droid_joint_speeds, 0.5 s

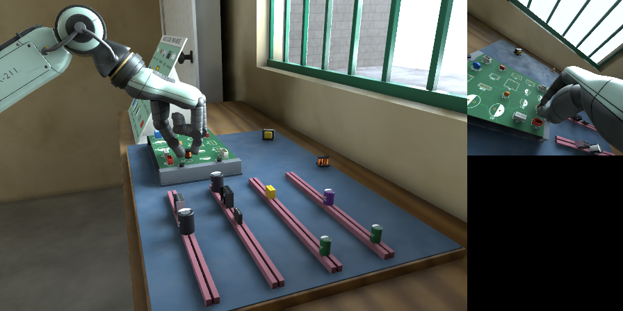R joints -14 1 118 -10 -76 15, 583 106 75, 13 3 -99, 99 -4 13, 0, tips 19 42 149, 22 69 150, 8 54 79, -13 51 70. Torso joints 696. Base. Camera 551 -527 291, 18 92 -35, 98 -19 -2

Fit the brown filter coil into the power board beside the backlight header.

[0.00, -0.01, -0.02, 0.00, 0.03, 0.00, 1.00, 0.000, -0.003, 0.002, -0.003, 0.001, 0.001, 0.000, 0.000, 0.000, 0.000, 0.000, 0.000, 0.000, 0.000, 0.000, 0.000]
